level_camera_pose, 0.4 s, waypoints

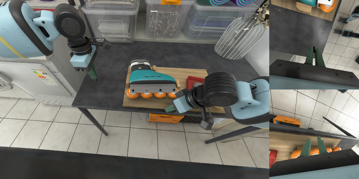R 156 419 200, -32 93 18, -86 -20 -47, 23. L -176 335 317, 0 100 -1, -7 -1 -100, 9. Base. Camera 1207, 0 81 58, 100 0 0
R539605300468593518414480453023 L456584329500600499493499400009 B500500500

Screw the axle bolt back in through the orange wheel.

R551605297451578539433495426023 L463584328500600500493500400000
